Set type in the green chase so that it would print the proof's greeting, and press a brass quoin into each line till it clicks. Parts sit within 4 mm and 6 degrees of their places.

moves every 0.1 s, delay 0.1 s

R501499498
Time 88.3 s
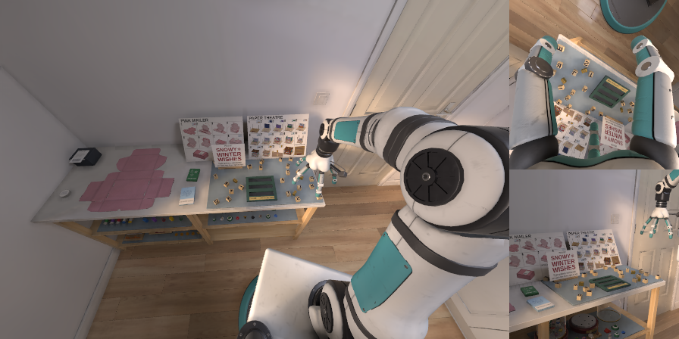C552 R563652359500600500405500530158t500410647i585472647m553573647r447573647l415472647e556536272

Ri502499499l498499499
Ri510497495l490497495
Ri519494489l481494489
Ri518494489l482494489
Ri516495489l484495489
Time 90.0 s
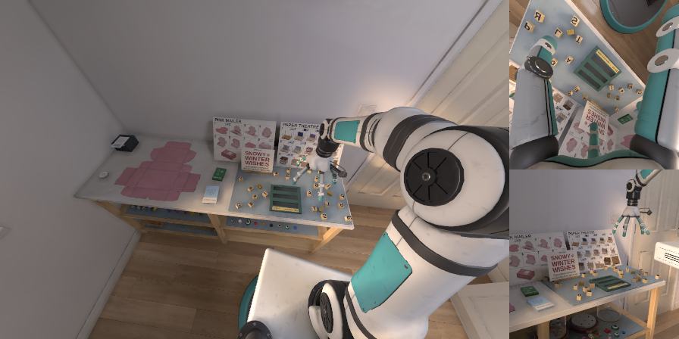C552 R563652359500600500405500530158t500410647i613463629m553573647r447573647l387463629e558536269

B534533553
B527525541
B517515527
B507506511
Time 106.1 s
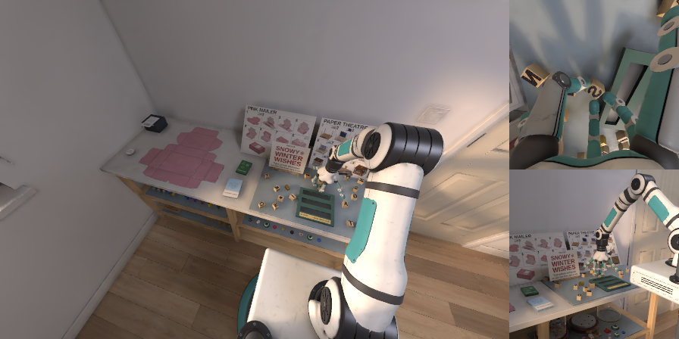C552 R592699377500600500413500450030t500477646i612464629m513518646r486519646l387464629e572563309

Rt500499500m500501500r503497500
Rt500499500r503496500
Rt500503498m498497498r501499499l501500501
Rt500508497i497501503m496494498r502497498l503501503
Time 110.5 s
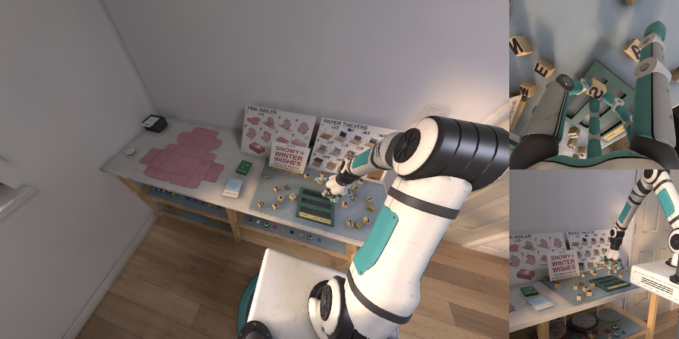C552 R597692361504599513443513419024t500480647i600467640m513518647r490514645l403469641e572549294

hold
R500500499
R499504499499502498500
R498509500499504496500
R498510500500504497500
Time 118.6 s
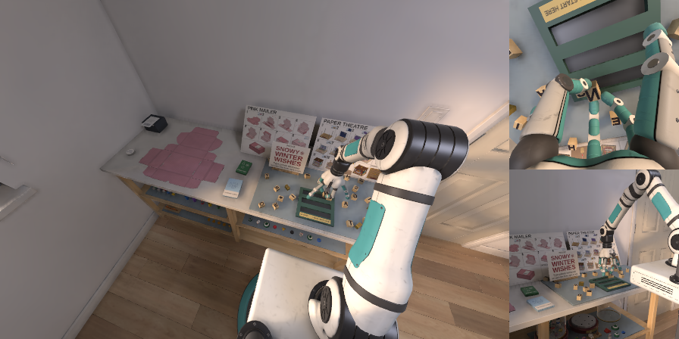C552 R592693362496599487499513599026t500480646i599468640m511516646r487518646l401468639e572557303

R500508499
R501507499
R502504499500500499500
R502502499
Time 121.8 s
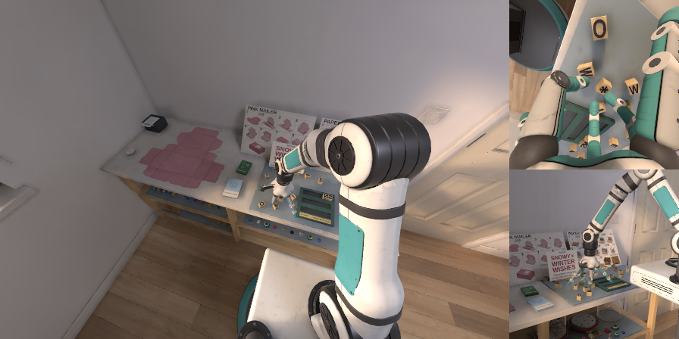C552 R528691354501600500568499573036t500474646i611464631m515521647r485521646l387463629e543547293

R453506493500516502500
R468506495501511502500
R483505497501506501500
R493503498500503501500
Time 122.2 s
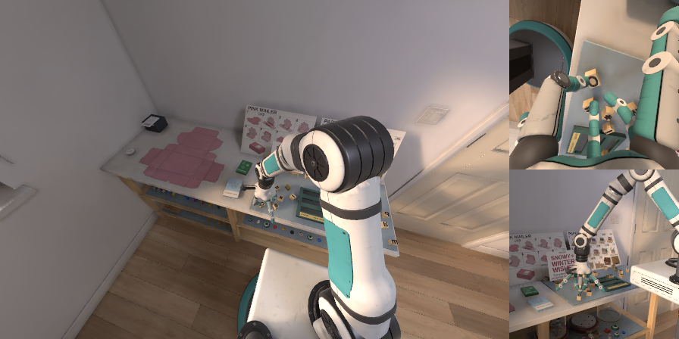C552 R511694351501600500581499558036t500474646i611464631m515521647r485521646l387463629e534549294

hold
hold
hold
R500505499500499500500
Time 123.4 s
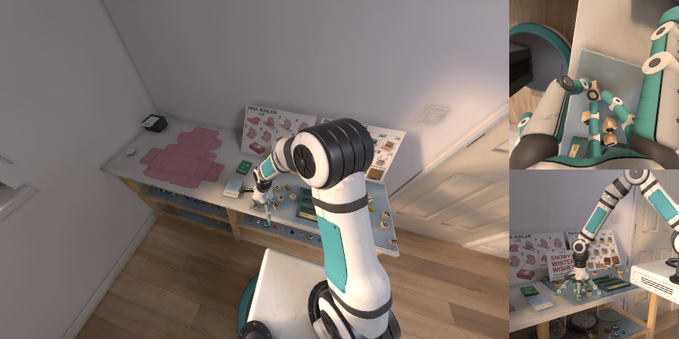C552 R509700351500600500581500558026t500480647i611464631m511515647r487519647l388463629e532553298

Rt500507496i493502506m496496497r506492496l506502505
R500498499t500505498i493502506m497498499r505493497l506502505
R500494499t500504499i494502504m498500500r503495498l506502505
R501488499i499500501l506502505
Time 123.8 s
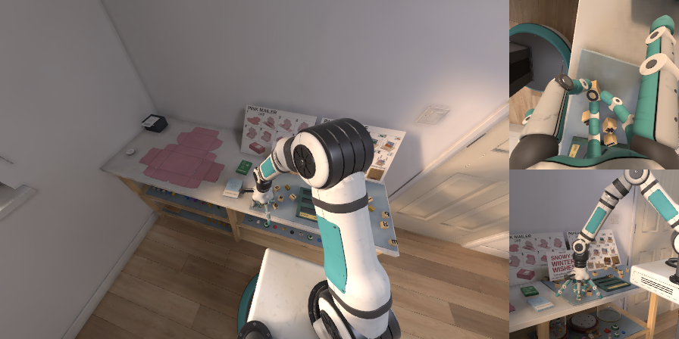C552 R509700351500600500581500558024t500480646i604466637m511514646r487518647l394466635e531553298

R506480500500498500500
R513475501500495500500i499500500l502501501
R528478503499490501500i501500499l499500499
R543485506498485501500l499500499
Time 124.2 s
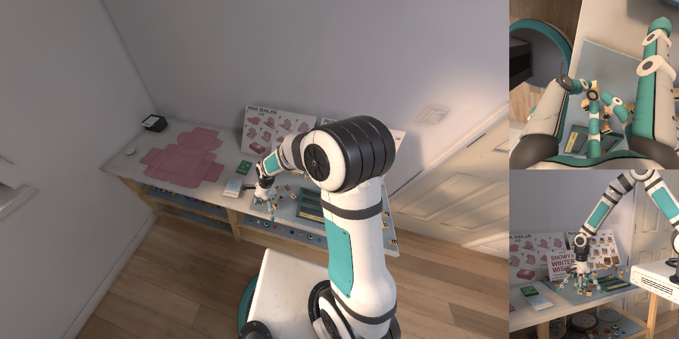C552 R513692352500600500578500562024t500480647i602467638m511514646r487518647l400467639e535549294

R554490509497482501500r504494497l501500501
R558492510497480501500t500505498l503501502
R560494510498479501500m497499499
R561496509498478501500i503499498l501500501
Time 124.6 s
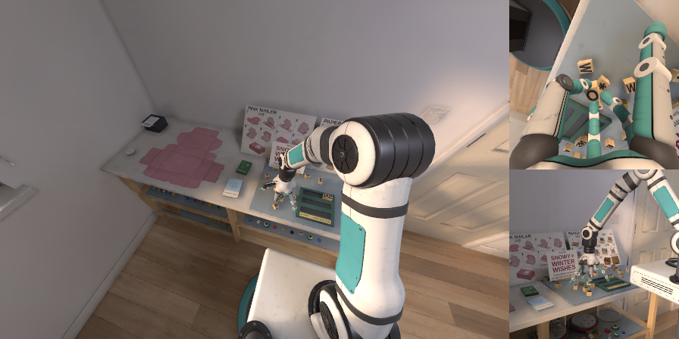C552 R536688356498600495558505581024t500480647i601467639m511514646r487518647l400468640e545547294

R561499508497478502500l502500501
R561502509497479502500i502499498l501500500
R561504509498479502500l499500499
R560505509498479502500l500501500
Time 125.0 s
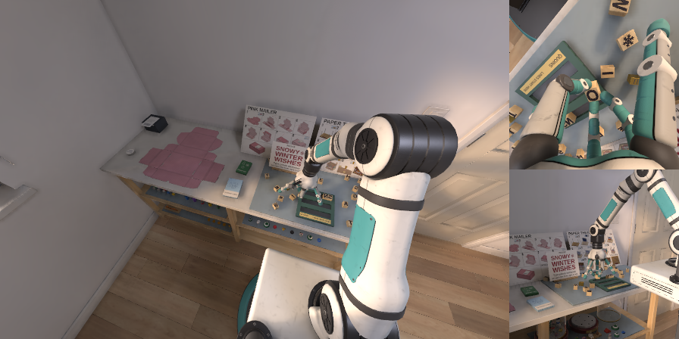C552 R562688360496599491530510595024t500480647i602467638m511514646r487518647l403468641e557549297

R555506508498480502500i498501502r505494497l502501501
R548507507499483502500i496502503
R534507504499488501500
R519506502500493500500i499500500m498500499r505493496
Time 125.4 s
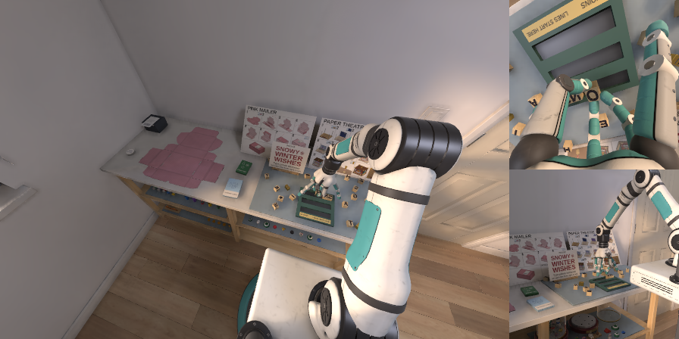C552 R584691364495599487503513599024t500480647i600468640m511514646r487518647l404469642e568555303

R507503500i500499500
Ri499500500
hold
Ri499500500m498500500r505494497
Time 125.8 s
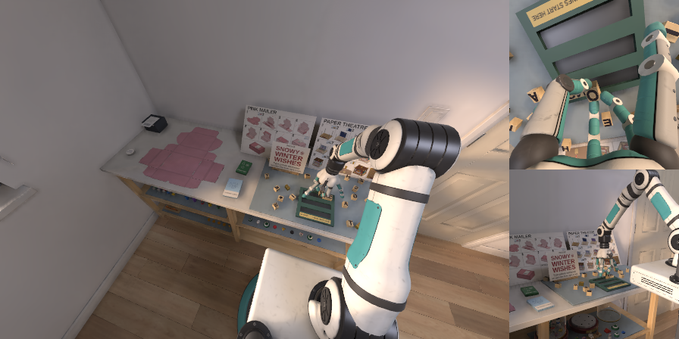C552 R587692364496599487499513599024t500480647i599468640m511515646r487518647l404469642e570557304

R500500499i498501501
R500504499499499498500
R499507499498498496500
R499508499499499496500
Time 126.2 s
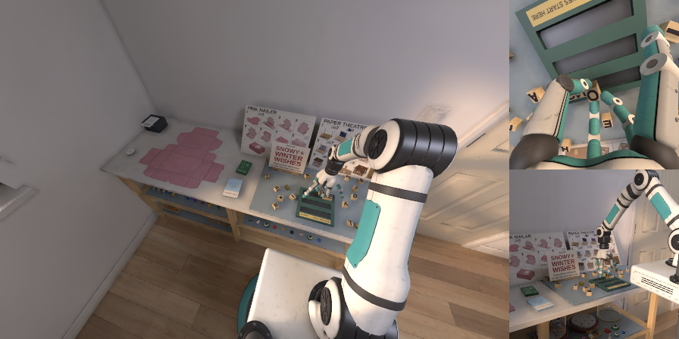C552 R587694364498599486498514599025t500480647i597469641m511515647r487518647l404469642e570557305

R501507498
R502505498500500500500
R502503499
R501501501
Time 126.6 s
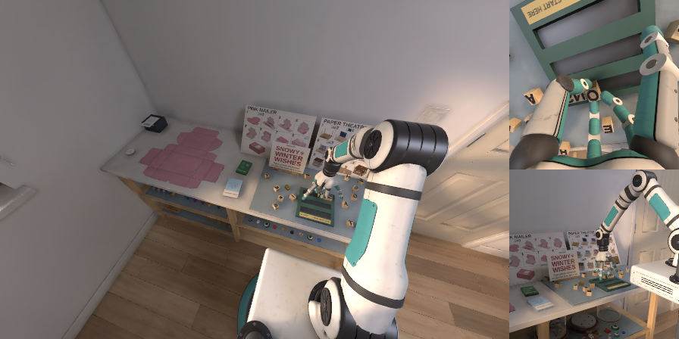C552 R587697364501599485498515599025t500481647i596469641m511515647r487518647l404469642e569559307

R501500501501500500500
R501501499507500498500
R501502495512500496500t500504498m499500499r504494497
R501503495510500497500t500501499m499500500r501498499
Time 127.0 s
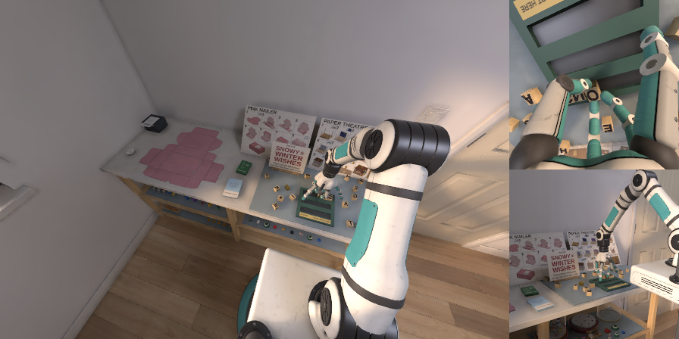C552 R587698364503600491498509600024t500480647i596469641m511515647r487518647l404469642e569558306

R503503496505500499500t500499500m500501500r500501500
R504502497r499501500
Rt500499500m501501500
Rt500499500m501501500r499501500
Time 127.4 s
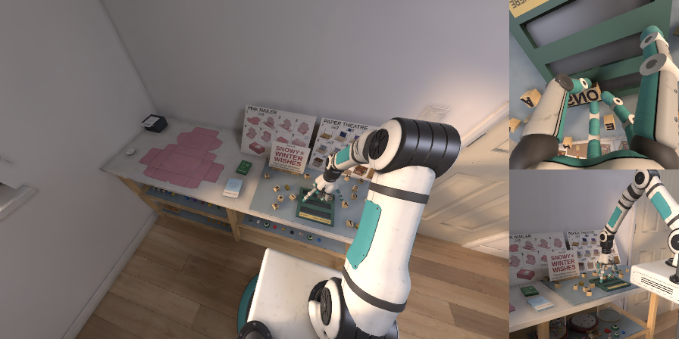C552 R588699363504600498498502600027t500479647i596469641m511516647r486520647l404469642e569556304

Rt500497500m502503500r498502500
Rt500495500i505498497m504505500r497504500l494498497
Rt500496500i511496493r498502500l489496493
Ri512496491m502503500r500500499l488496491
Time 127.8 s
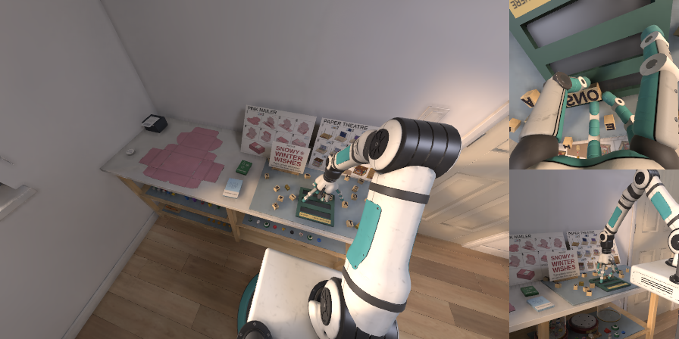C552 R588699363504600498498502600034t500475647i598468640m514519647r485522647l401468640e569556304

R501499499i510497492l493498495
R501495499l496499497
R498490499l496499497
R490485497500497500500l496498496
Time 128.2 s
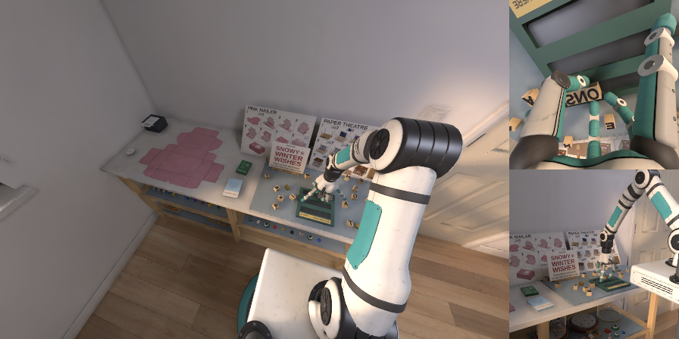C552 R588698363504600498498502600036t500474647i606465635m515521647r485522647l392465634e569556303

R480483494500493500500l496499496
R467485491500489501500l496499496
R456489488500486502500
R450492487500483502500
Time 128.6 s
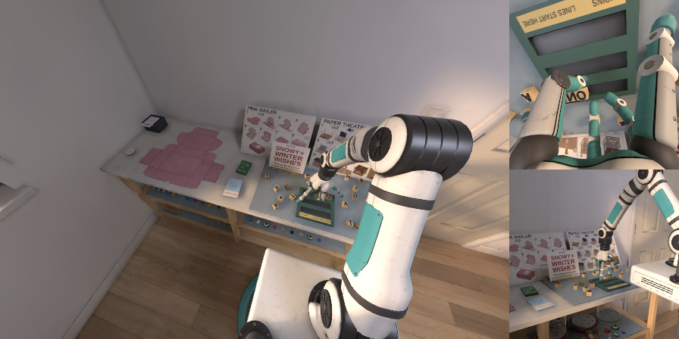C552 R577692361504600499486502599036t500474647i606465635m515521647r485521646l388464630e564551299

R448494486500483501500
R447497486500483502500
R447500487500482502500
R448502486500482502500
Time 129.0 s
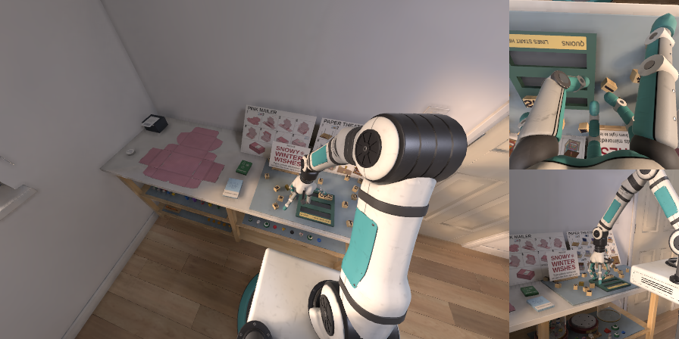C552 R555690355502600500461501592036t500474647i606465635m515521647r485521646l387464629e554546294

R448504486500483502500
R452505488500485502500
R459507489500487502500
R473507492500491502500
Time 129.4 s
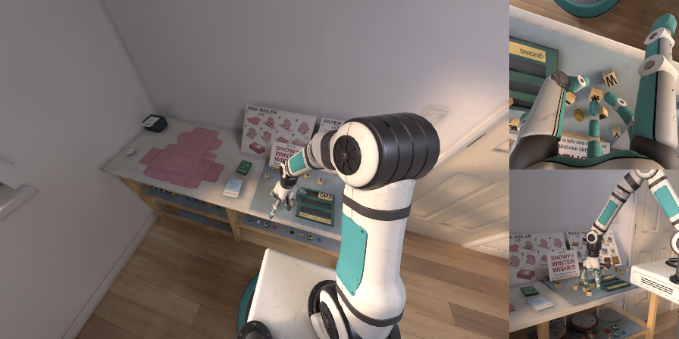C552 R533692350501600500440501580036t500474647i606465635m515521647r485521646l387464629e545546293

R486506495500494501500
R495503497
hold
hold
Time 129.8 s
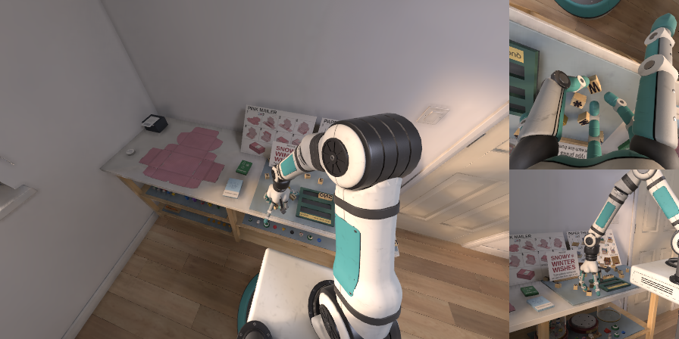C552 R527695349500600500434500575036t500474647i606465635m515521647r485521646l387464629e541547293

hold
R500505500
R500511500500499500500t500502500i506498494m499498500r501499500
R500512500t500506500m497496500r503496500
R500509499m497496500r503496500
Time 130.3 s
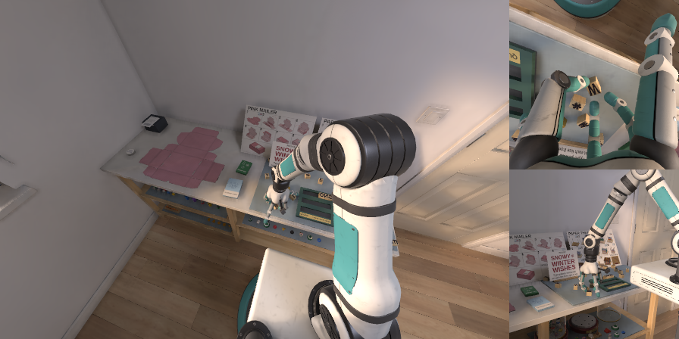C552 R527697349500600500434500575036t500474647i607465635m515521647r485521646l387464629e541549295

R500505499t500506500m497496500r503496500
R501502499t500505500m497495500r501498500
Rt500503499m499498499r501497499l501500501
R501500499t500506496i502499498m497497497r503495497l505501504
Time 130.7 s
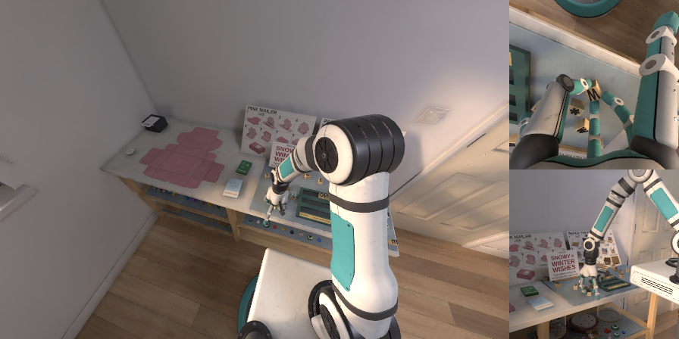C552 R527700349500600500434500575027t500480648i608465634m512516647r487519647l387464629e540550298

Rt500504497i499500501m498499498l506502505
Rt500506497i498501502m497498498r504493497l506502505
R500498499i498501502m497498499l506502505
R500494498r504494498l505502504
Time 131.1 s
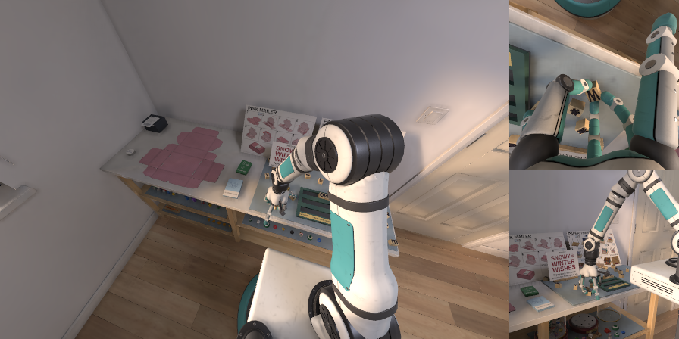C552 R527700349500600500434500575025t500481646i606465635m511515646r487519647l392465633e540550298

R501489499m498499500l506502504
R504482500500501500500t500505498l506502504
R509477501500503501500l504501503
R521478505499508501500t500504499
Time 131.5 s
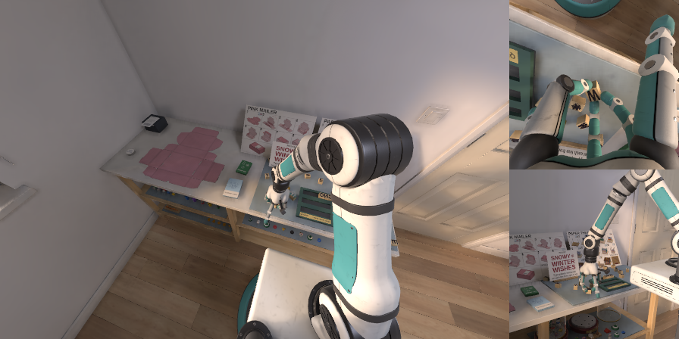C552 R527696349500600500434500575025t500481646i605466636m511515647r487519648l399467638e541548295

R534484510497512500500
R545489514497516500500
R551493515496519500500m498499499l499500499
R553496515496520500500
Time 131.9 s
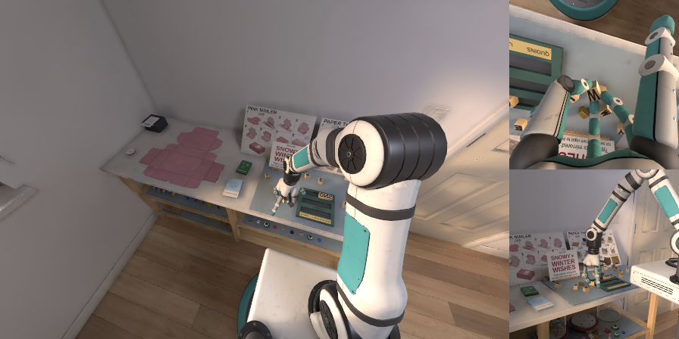C552 R540689353499600497448502585025t500481647i605466636m511515647r487519647l400468640e548546293

R553498516496520500500
R553501516496519499500t500505497r505493496
R552504515496519499500t500505498m498500500
R548506514497518498500
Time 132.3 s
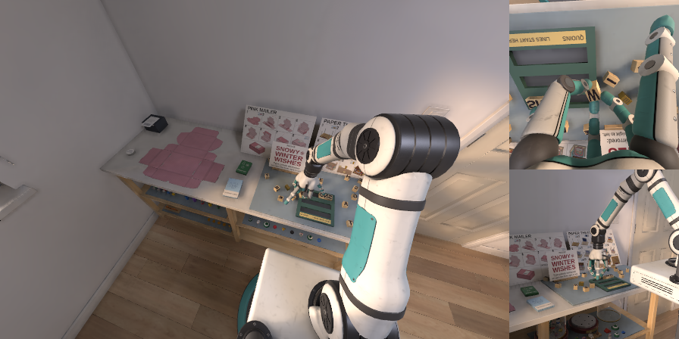C552 R563688360497600491475508596025t500481647i605466636m511515647r487519647l400468639e559550298

R542506512497515498500t500504498r504494497
R528506507498510499500t500505498m498499499
R516506503499506499500
R506503500
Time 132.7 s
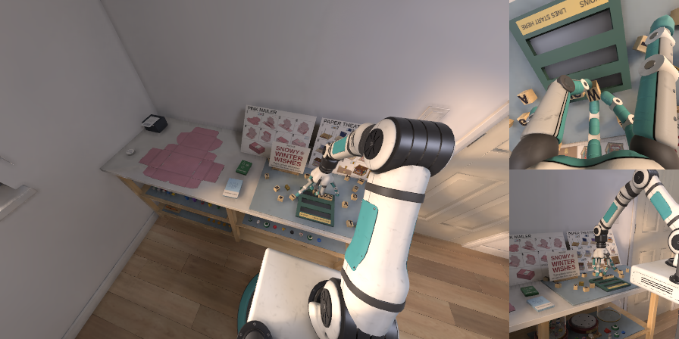C552 R580691365496599487497513599025t500481647i605466636m511516647r487518647l399468639e567556304

Ri501500499m498500499
hold
hold
R502497502501503499500
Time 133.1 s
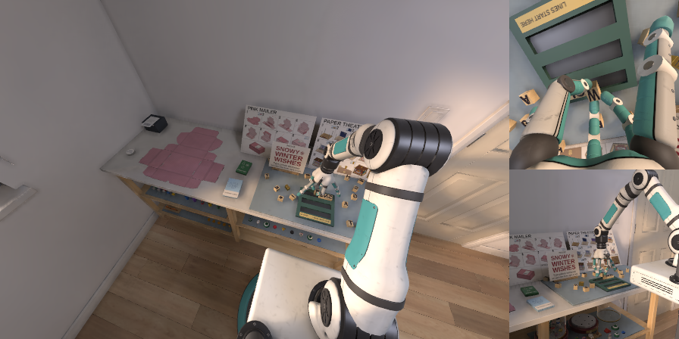C552 R581692366496599487499513599025t500481647i604466637m511516647r487519647l399468639e568557305

R504494507501509498500
R507493515502519496500
R510495522503527494500
R511501524503529494500
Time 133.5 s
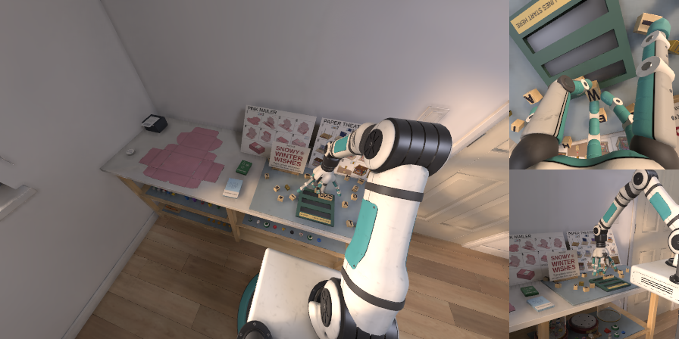C552 R583691369498599489514512598025t500481647i603467638m511516647r487519647l399468639e568557305

R510507521503526495500i502499498l501500501
R507510512502517497500t499506497m498499499r505493496l502500501
R503508504502508498500i501499499l503501502
R501504500501502499500m498499500l503501502
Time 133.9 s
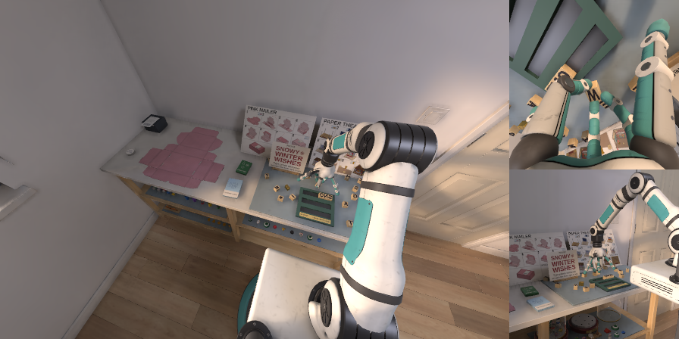C552 R587693378501600492548506587025t500481647i602467638m511516647r487519647l400468639e569562309

Rt500504498i503499497m499500500r504494497l500500501
Ri504499497l499499499
R501499499l498499499
hold
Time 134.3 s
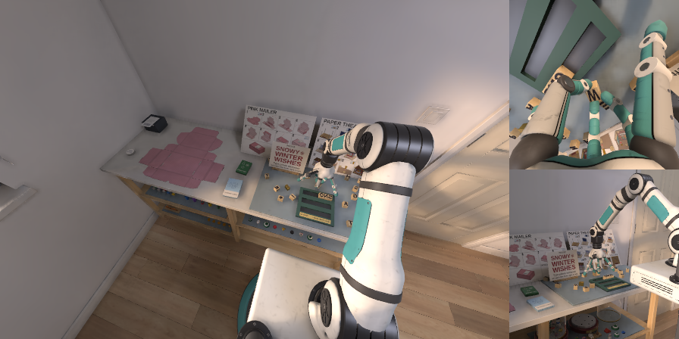C552 R587694379502600493550505586025t500481647i601467639m511516647r487519647l401468640e569563310

R501503499
R501506499
R501507499
R500506499t500503499r503495498l500500499
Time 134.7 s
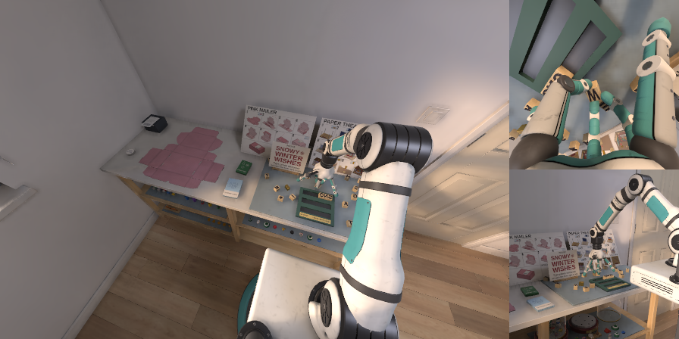C552 R587696379502600493550505587025t500481647i603467637m511516647r487519647l400467639e569563311

R500504499t500501500i501500499m499500500r501498500l500500499
Rt500499500i500500501m500501500r500501500l499500500
Rm501501500l499500500
Rt500499499i501500499r500501499
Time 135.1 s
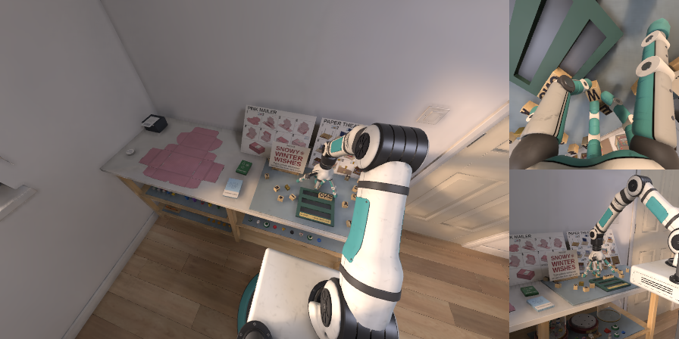C552 R587698379502600493550505587026t500480648i603467638m511516647r486519648l400467639e569565312

Rt500499500i501500500m501501500
Rt500497500i501500499m502503500r498502500
Rt500494500i503499498m503505500r497504500l496499497
Ri505498496m503504500r497503500l492497494
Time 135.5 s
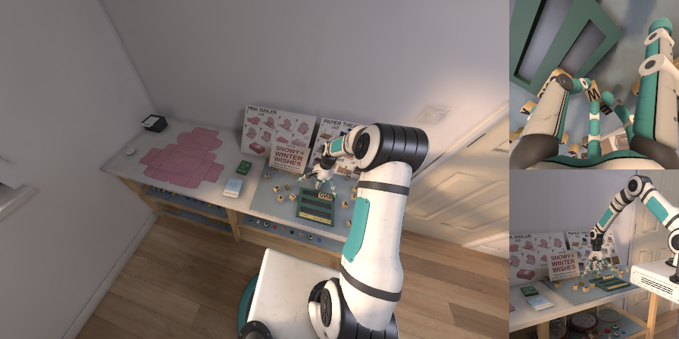C552 R587698379502600493550505587029t500479647i604467637m512517647r486521647l400467639e569565312

Ri508497493r499501500l490497492
Rt500499500i507497494r500498500l492497493
R501495499i506498494l495499496
R501491499501501500500i506498494r501498499l496499496
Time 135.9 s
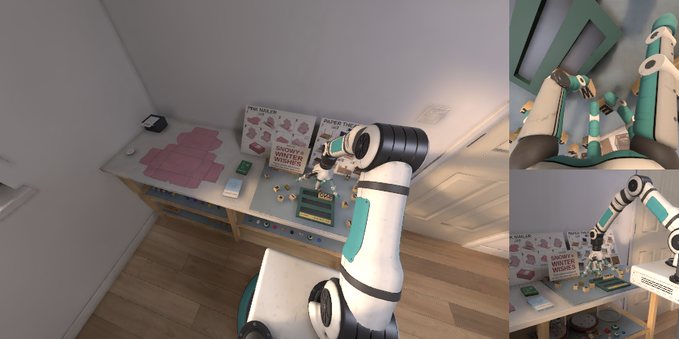C552 R587698379502600493550505587038t500473647i607465634m515521647r484523647l391465633e569564312

R502489499503503501500i504499496
R504489499505504501500i502499498
R505494499505504501500
R503500499504503501500
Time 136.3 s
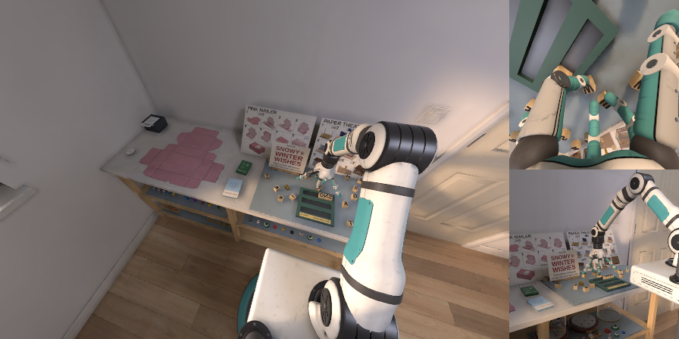C552 R588694379501600497553502585037t500473647i609465633m515521647r485521646l388464630e569561309

R502502499502502501500i504499496
hold
hold
R502500493500497500500
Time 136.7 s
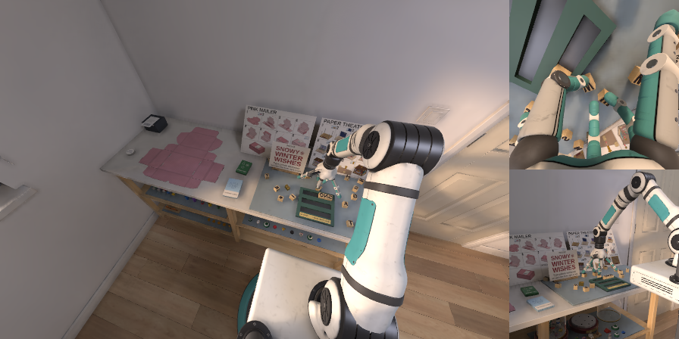C552 R588694379500600500556500583036t500473647i609465633m515521647r485521646l387464629e570561308

R503502489500495500500
R502505492
R501509496t500503499m498498499r501499500
R500511499t500506499m497495499r503496500
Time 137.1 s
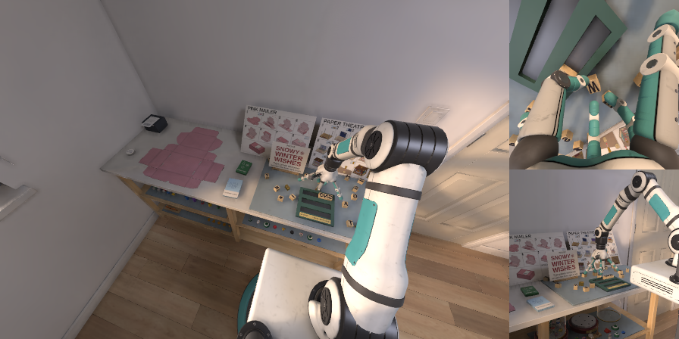C552 R589696377500600500552500585036t500473647i609465633m515521647r485521646l387464629e570560307

R500509500
R500505499t500505500m497496500r503496500
R501502498t500502500m497497500r501498500
Rt500499500m497497500r500500499
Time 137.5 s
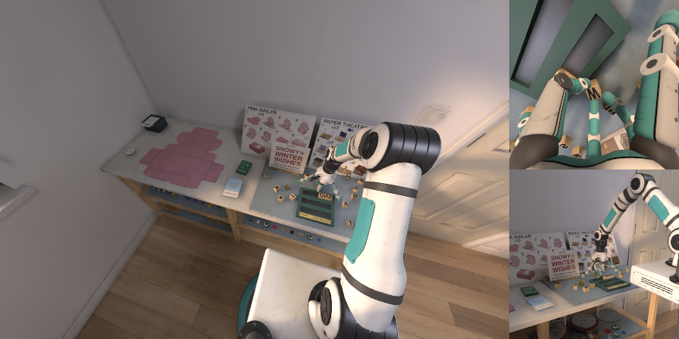C552 R589699377500600500552500585027t500479646i609465633m513517646r487518647l387464629e571562309

Rt500502499m499499499r502497498l501500501
Rt500505497i501500499m498497497r504494497l504501504
Rt500506497i497501503m498497497l506502505
Rt500505498i495502504l506502505
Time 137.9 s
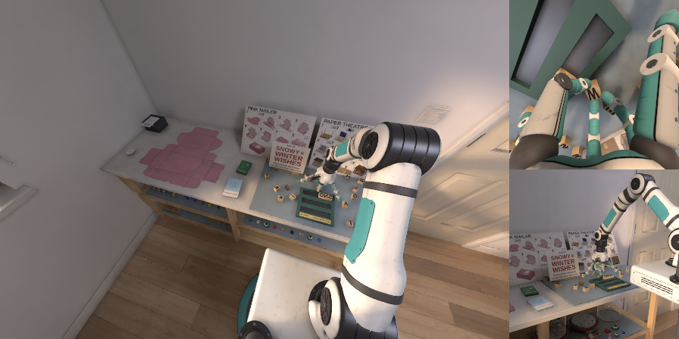C552 R589700377500600500552500585025t500479646i609465633m511516646r487518646l388464630e571562309

R500496499t500504499i495501504m499499500r503496498l506502505
R500490498500499500500r503495498l506502505
R500482497500498500500t500503499i496501502m499501500r502496498l506502505
R498477495499495501500i500501500m499501500l506502504
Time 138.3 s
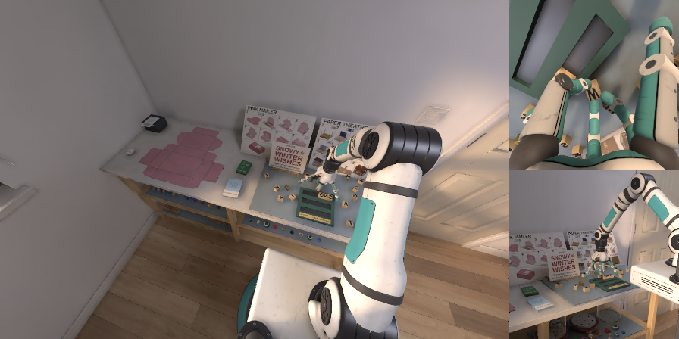C552 R589698376500600500551500586025t500480646i604466637m512515646r487518647l395466636e571561308

R493479490497485502500t500502499i502500499l502501501
R489486484495476503500i499500500
R487495480493471504500i499500500l501500500
R486501480493470504500t500503498i501499499m499500500
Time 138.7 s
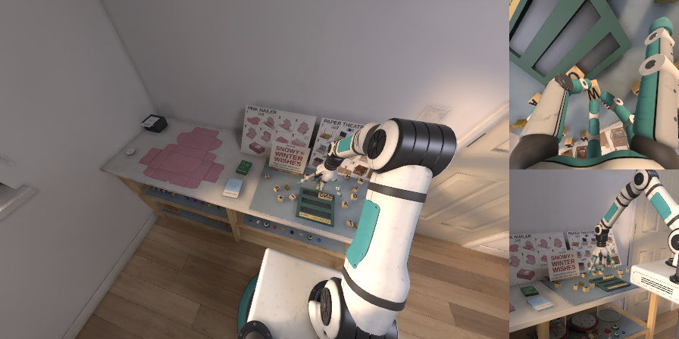C552 R586690373498600496533505594025t500480646i604467637m511515646r487518647l400468639e569557304

R490504485495478504500t500504498i504499497r502495498l502500501
R494504490497487503500m499499500l502501502
R498503495l503501502
R500501498i502499498m499498499r502498499
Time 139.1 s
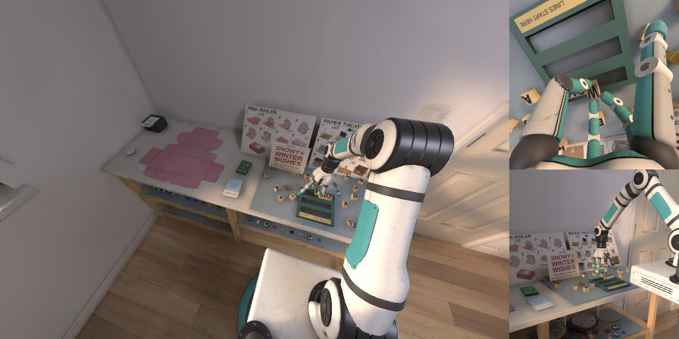C552 R582692366496599487500513599022t500482645i601467639m511515646r488515646l401468640e568557305

Rt500501500
Rt500498502i512496490m500499501r501501502l484495488
Rt500497502m501501501r499502501
Rt500501500i510497492m499499500r501499500l488496492
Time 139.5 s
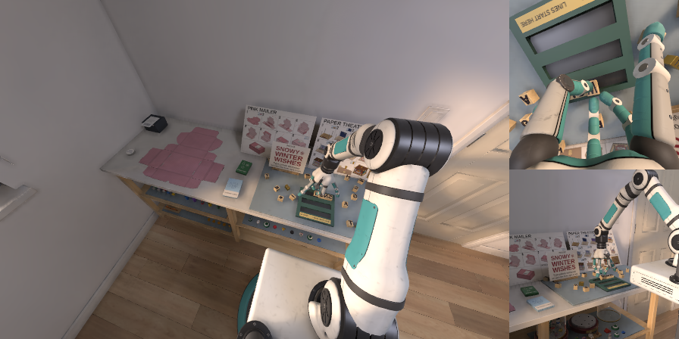C552 R581692366496599487499513599018t500483645i601467639m510514645r490514645l402468640e568557305

Rt500500501i506498495m500499501r501499501l494498495
R501499499501500500500t500497501m503503501r498503501
R501500498505500499500t500492501m505507501r495507501
R501501497508500497500t500489500m506509500r493509500
